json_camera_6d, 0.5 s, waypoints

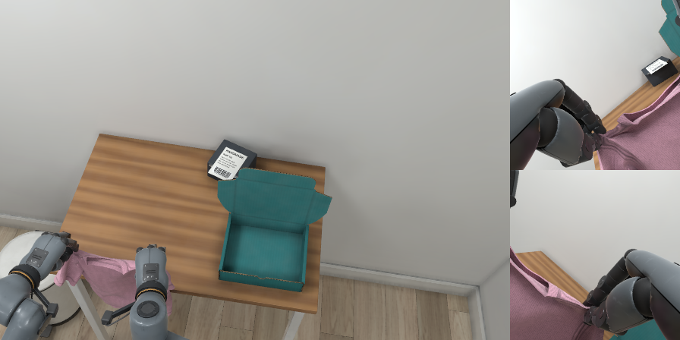R -252 218 1200, -11 11 99, -4 -99 11, 0, tips 16 39 124, 24 50 125, 6 51 126, -13 47 121. L -442 195 1204, 8 14 99, -28 95 -11, 0, tips 15 -47 120, 24 -56 125, 6 -53 124, -13 -48 121. Base. Camera 1323, 8 -59 -81
{"right": {"position": [-0.252, 0.218, 1.200], "rotation": [-0.993, 0.024, -0.112, -0.036, -0.994, 0.106], "gripper": 0.000, "thumb": [0.016, 0.039, 0.124], "index": [0.024, 0.050, 0.125], "middle": [0.006, 0.051, 0.126], "ring": [-0.013, 0.047, 0.121]}, "left": {"position": [-0.442, 0.195, 1.204], "rotation": [0.955, 0.272, -0.117, -0.285, 0.952, -0.115], "gripper": 0.000, "thumb": [0.015, -0.047, 0.120], "index": [0.024, -0.056, 0.125], "middle": [0.006, -0.053, 0.124], "ring": [-0.013, -0.048, 0.121]}, "base": [0.000, 0.000, 0.000]}

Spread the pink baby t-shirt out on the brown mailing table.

{"right": {"position": [-0.250, 0.209, 1.268], "rotation": [-0.994, 0.026, -0.111, -0.041, -0.991, 0.128], "gripper": 0.000, "thumb": [0.021, 0.070, 0.110], "index": [0.022, 0.031, 0.116], "middle": [0.006, 0.041, 0.120], "ring": [-0.013, 0.048, 0.121]}, "left": {"position": [-0.440, 0.186, 1.271], "rotation": [0.955, 0.273, -0.118, -0.287, 0.948, -0.135], "gripper": 0.000, "thumb": [0.020, -0.065, 0.111], "index": [0.022, -0.038, 0.117], "middle": [0.006, -0.047, 0.121], "ring": [-0.013, -0.048, 0.121]}, "base": [0.000, 0.000, 0.000]}
